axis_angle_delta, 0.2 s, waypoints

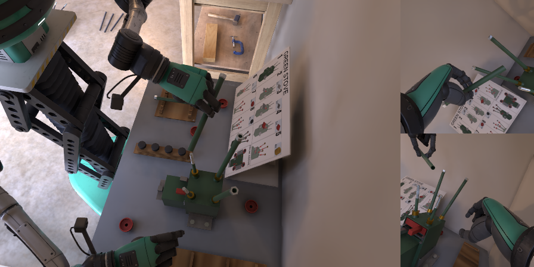R 444 -366 230, 59 49 -64, 68 14 72, 20, tips 15 23 124, 15 71 125, 7 43 74, -10 40 66, -21 39 60. L 479 -98 386, 47 19 -86, -84 41 -37, 9, tips 15 -35 124, 23 -59 125, 7 -58 126, -10 -42 56, -22 -42 51. Base. Camera 511 -445 883, -7 49 -87, 99 17 2

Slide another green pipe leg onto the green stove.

right position: 0.0 0.0 0.0; gripper: 2.0; thumb: 0.0 0.0 0.0; index: 0.0 0.0 0.0; middle: 0.0 0.0 0.0; ring: 0.0 0.0 0.0; little: 0.0 0.0 0.0
left position: 0.2 -3.6 2.0; rotation: 0.54 -0.45 -0.71 16.9; gripper: 0.0; thumb: 0.1 -1.3 -0.5; index: -0.1 0.6 -0.2; middle: -0.1 0.7 -0.3; ring: 0.0 0.0 0.0; little: 0.1 0.0 0.0
base: 0.0 0.0 0.0
